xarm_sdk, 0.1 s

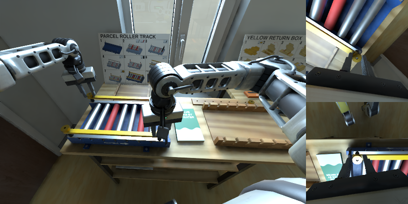R 317 -111 101, 0 0 -100, 12 99 0, 35. L 611 145 101, 0 0 -100, -3 100 0, 27. Base. Head -17 44. Camera 119 -24 448, 69 -21 -69, -29 -96 0
right.set_servo_cartesian([317.0, -111.2, 100.9, -179.8, 0.1, 173.1])
right.set_gripper_position(269)
left.set_servo_cartesian([611.4, 145.1, 101.4, -179.8, 0.1, -178.2])
left.set_gripper_position(207)
base.move(0.0, 0.0, 0.0)
head.move(-17.0, 43.5)

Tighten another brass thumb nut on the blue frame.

right.set_servo_cartesian([316.4, -109.9, 100.9, -179.8, 0.1, 167.1])
right.set_gripper_position(130)
left.set_servo_cartesian([610.8, 146.1, 101.4, -180.0, 0.0, -178.1])
left.set_gripper_position(133)
